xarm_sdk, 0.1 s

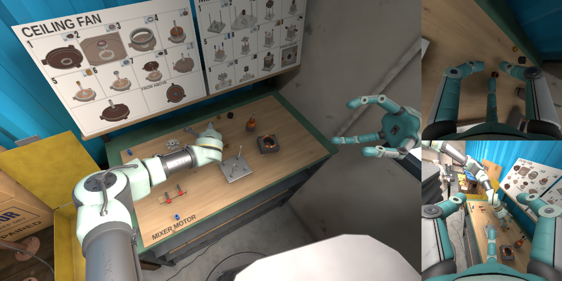R 381 -202 352, 21 98 -7, 95 -22 -22, 99, tips 0 -58 147, 50 29 147, -50 29 147. L 659 50 53, 70 -19 -69, 66 -17 73, 32, tips 0 24 146, 21 -12 147, -21 -12 147. Base. Camera 205 154 683, 56 -13 -82, -24 -97 -1
right.set_servo_cartesian([381.5, -201.6, 352.2, -107.6, -76.5, 5.0])
right.set_gripper_position(593)
right.move_thumb(0.0, -57.9, 146.5)
right.move_index(49.5, 28.9, 146.6)
right.move_middle(-49.5, 28.9, 146.6)
left.set_servo_cartesian([658.6, 49.6, 53.0, 133.4, 0.4, 74.9])
left.set_gripper_position(191)
left.move_thumb(0.0, 24.4, 146.4)
left.move_index(20.6, -11.9, 146.5)
left.move_middle(-20.6, -11.9, 146.5)
base.move(0.0, 0.0, 0.0)

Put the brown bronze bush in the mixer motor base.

right.set_servo_cartesian([381.5, -201.9, 352.2, -108.1, -76.5, 5.5])
right.set_gripper_position(595)
right.move_thumb(0.0, -58.1, 146.5)
right.move_index(49.8, 29.3, 146.5)
right.move_middle(-49.8, 29.2, 146.5)
left.set_servo_cartesian([653.5, 38.2, 53.4, 132.8, 0.3, 82.7])
left.set_gripper_position(194)
left.move_thumb(0.0, 24.5, 146.4)
left.move_index(20.9, -12.2, 146.7)
left.move_middle(-20.9, -12.1, 146.7)
base.move(-0.1, 0.0, 0.0)
